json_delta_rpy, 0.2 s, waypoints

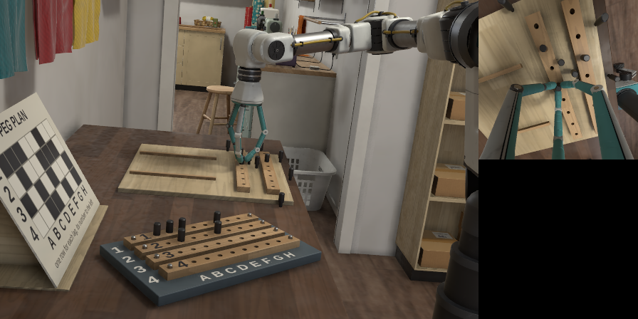R 478 -449 44, -1 0 -100, -70 71 0, 9, tips 0 -11 199, 10 6 199, -9 5 199. Base. Camera 471 1026 453, 1 -96 -27, -100 -3 9

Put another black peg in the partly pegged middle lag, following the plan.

{"arm": {"position": {"x": 0.3, "y": -0.3, "z": 11.5}, "grip": 0.00, "thumb": {"thumb_x": 0.0, "thumb_y": 5.9, "thumb_z": -2.2}, "index": {"index_x": -8.5, "index_y": -5.4, "index_z": -3.2}, "middle": {"middle_x": 9.3, "middle_y": -4.6, "middle_z": -4.1}}, "base": {"forward": 0.0, "left": 0.2, "turn_left": 0.0}}
